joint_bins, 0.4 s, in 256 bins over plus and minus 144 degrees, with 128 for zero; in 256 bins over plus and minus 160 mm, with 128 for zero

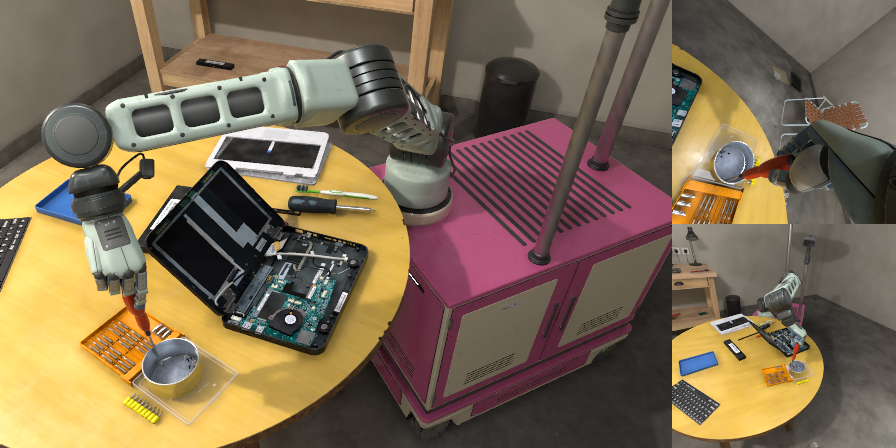R joints 134 -49 122 59 72 90 -104, 954 275 949, 15 -6 -99, -17 98 -9, 3, tips 14 32 104, 16 62 108, 5 34 54, -8 32 49, -18 32 45. Camera 917 862 1523, -32 -68 -66, -91 42 0

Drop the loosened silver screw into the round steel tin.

126 128 128 129 128 127 129 0 128 128 128 128 128 128 128 128 128 128 128 128 128 128 128
